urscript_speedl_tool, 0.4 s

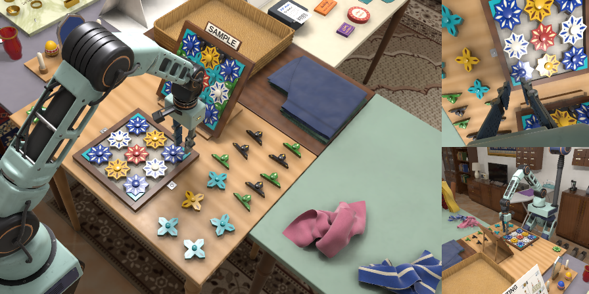R -9 1061 801, 0 100 0, -77 0 64, 28. Base. Camera 1142, 8 80 60, 100 -9 0

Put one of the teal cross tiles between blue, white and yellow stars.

speedl(in_tool([0.000, 0.000, 0.000, 0.00, 0.00, 0.00]), a=5)
rq_move(204)
set_base([0.009, -0.142, 0.000])
